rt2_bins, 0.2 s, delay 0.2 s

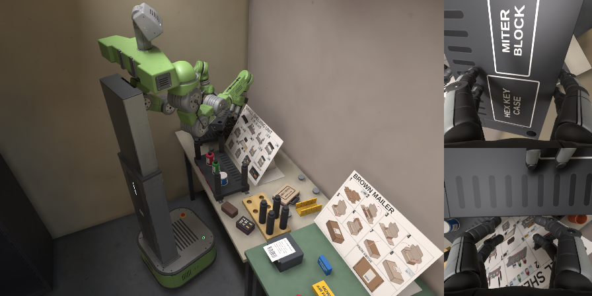R 545 10 1012, -15 21 -97, 85 53 -2, 55, tips 18 -35 147, 18 35 147, -18 35 146, -18 -35 146. L 487 174 1022, 10 -16 -98, -53 82 -19, 126, tips 18 73 146, 18 -72 147, -18 -72 147, -18 72 147. Base. Camera -516 -1210 2022, 48 62 -62, 77 -63 -3

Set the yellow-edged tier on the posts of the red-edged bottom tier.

0 128 128 128 128 128 128 145 128 127 127 128 128 128 128 128 128 128 128 128 128 128 128 128 128 128 25 128 128 128 128 128 128 128 128 128 128 128 128 124 122 129
